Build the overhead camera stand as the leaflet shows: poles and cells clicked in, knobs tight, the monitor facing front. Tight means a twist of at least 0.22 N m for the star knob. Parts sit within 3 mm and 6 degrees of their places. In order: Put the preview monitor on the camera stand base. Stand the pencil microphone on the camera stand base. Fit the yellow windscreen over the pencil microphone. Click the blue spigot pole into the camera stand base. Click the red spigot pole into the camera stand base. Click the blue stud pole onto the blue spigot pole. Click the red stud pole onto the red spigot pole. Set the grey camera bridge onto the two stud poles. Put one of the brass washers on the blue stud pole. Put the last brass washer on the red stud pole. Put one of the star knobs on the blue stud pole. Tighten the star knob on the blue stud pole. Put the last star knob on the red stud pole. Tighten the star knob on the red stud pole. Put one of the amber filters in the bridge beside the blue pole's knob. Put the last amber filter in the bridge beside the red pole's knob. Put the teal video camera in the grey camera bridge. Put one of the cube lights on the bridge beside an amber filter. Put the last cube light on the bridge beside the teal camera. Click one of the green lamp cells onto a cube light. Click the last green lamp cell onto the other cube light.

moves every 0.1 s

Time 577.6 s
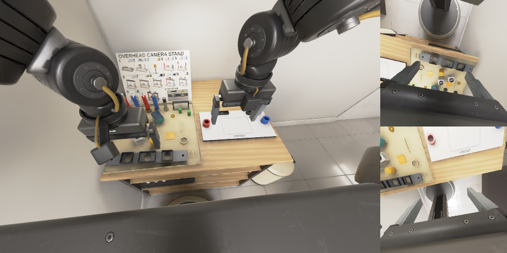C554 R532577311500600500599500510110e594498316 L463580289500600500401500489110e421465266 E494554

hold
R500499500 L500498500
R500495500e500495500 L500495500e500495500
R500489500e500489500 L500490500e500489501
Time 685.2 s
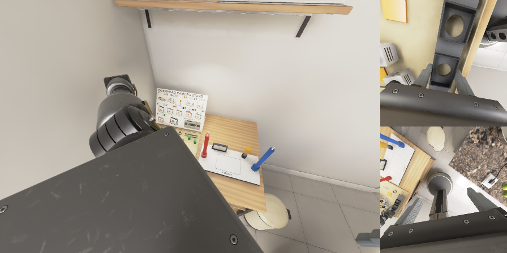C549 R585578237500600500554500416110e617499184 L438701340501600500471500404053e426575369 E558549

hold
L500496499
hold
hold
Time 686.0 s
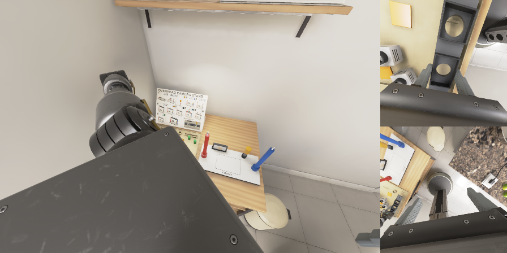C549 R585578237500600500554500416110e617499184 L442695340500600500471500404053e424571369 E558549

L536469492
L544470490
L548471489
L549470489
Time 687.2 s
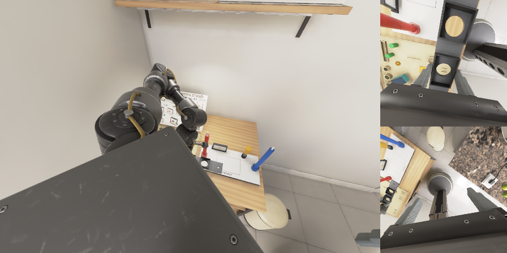C549 R585579237500600500554500416110e617499184 L499659332501600500472500404053e467571381 E558549

L548471504e558458501
L549471506500500500500e544464498
Re500500499 L549472508e534470496
Re500500499 L548472510500499500500e529468495
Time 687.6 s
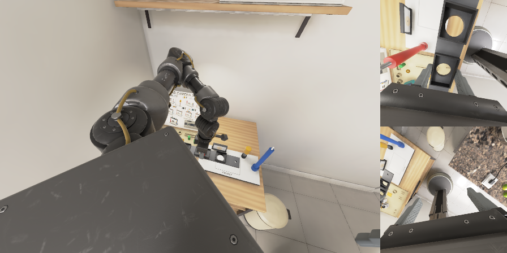C549 R585579237500600500554500416110e617499185 L518648335500600500472500404053e487557381 E558549

L548472512e526465494
L548473513e524468492
L549473514
L548473515
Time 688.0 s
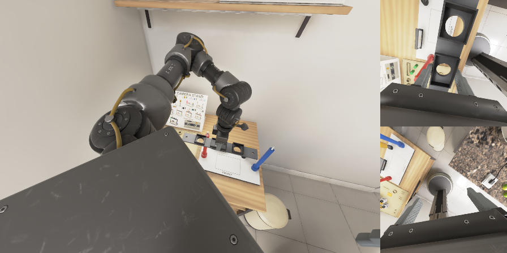C549 R585579237500600500554500416110e617499184 L538637341499600500472500404053e497544378 E558549

L547473514
L547474514e526473485
L545475513e525471484
L541482512
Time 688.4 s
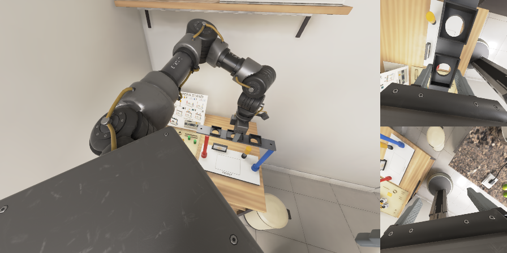C549 R585579237500600500554500416110e617499184 L557627347499600500472500404053e507534373 E558549

L532496509
L521509507
L510517504
L502515502
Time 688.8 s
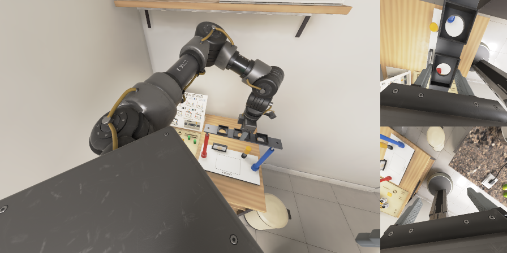C549 R585579237500600500554500416110e617499184 L565631349500600500472500404053e513536370 E558549

L499508500
hold
hold
hold
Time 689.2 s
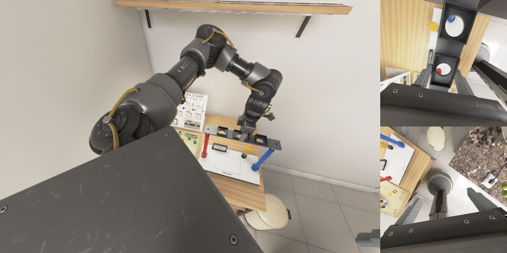C549 R585579237500600500554500416110e617499184 L565632349500600500472500404053e514537370 E558549

L501504499
L501509499500500501500
L500512499
L500510499
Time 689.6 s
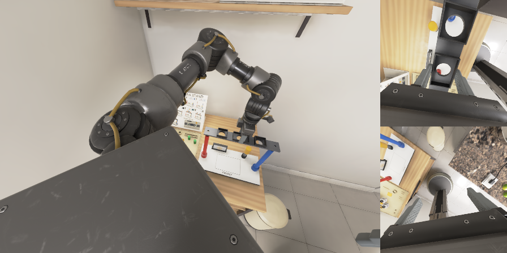C549 R585579237500600500554500416110e617499184 L565636349499600500472500404053e516540370 E558549

L500510499
L499510499
L499510499
L500508500
